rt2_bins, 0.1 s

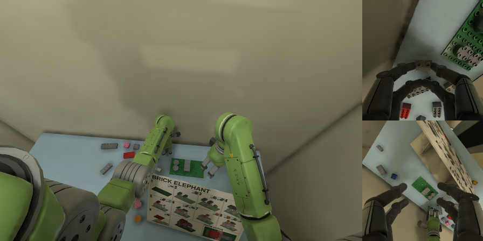R 354 -80 313, 0 0 -100, -76 66 1, 60, tips 18 -38 146, 18 37 147, -18 37 147, -18 -38 147. L 498 181 52, -5 7 -100, -85 -52 0, 25, tips 18 21 146, 18 -20 146, -18 -5 141, -18 5 141. Base. Camera 104 13 929, 57 10 -81, 17 -99 0

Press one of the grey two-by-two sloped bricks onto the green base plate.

0 131 121 128 128 128 117 134 128 128 128 128 128 128 128 128 128 128 128 128 128 126 131 127 129 115 234 128 128 128 128 128 128 128 128 128 128 128 128 128 128 128
